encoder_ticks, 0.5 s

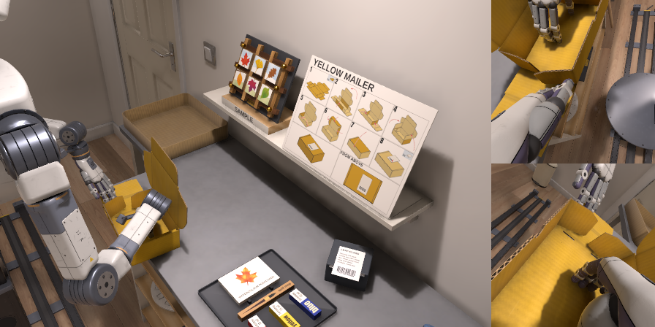R joints 1 20 -34 101 46 -65 -54, 355 -41 837, 1 1 -100, 13 99 1, 80, tips 15 -1 125, 21 94 126, 5 94 125, -13 95 121, -28 95 107. L joints -10 52 -31 122 48 -69 -3, 250 220 882, -42 15 -90, -59 71 39, 28, tips 55 -104 74, 27 -141 100, 4 -153 102, -18 -145 97, -40 -123 85. Torso joints 871. Base. Camera -53 -1118 1899, 49 65 -58, 79 -61 -1
2056,2271,1666,3196,2569,1303,1434,80,15,-1,125,21,94,126,5,94,125,-13,95,121,-28,95,107,1936,2638,1693,3441,2597,1258,2018,28,55,-104,74,27,-141,100,4,-153,102,-18,-145,97,-40,-123,85,871,0,0,2048

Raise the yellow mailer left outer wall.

2056,2273,1664,3174,2577,1309,1415,65,11,2,125,21,94,126,6,87,126,-13,95,121,-28,96,107,2122,2486,1583,3387,2593,1024,2083,29,56,-104,74,27,-144,97,4,-153,102,-18,-145,97,-40,-124,84,870,0,0,2048
